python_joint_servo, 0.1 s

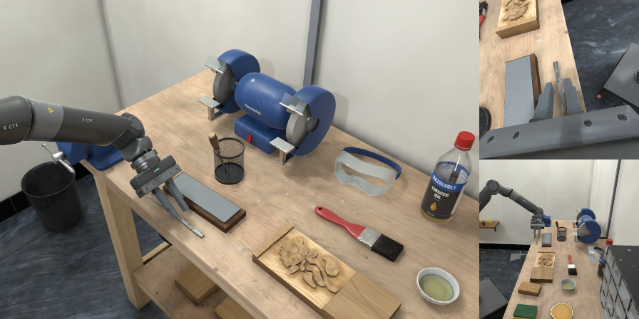R joints -4 44 -34 91 -25 70 -59, 532 -324 43, -52 -56 -65, -73 68 0, 20. Camera -214 -467 847, 76 0 -66, 0 -100 0
arm.servo_j([-0.074, 0.774, -0.585, 1.583, -0.440, 1.219, -1.031])
arm.gripper.move(0.020)

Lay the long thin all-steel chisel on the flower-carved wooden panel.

arm.servo_j([-0.071, 0.781, -0.583, 1.580, -0.438, 1.216, -1.029])
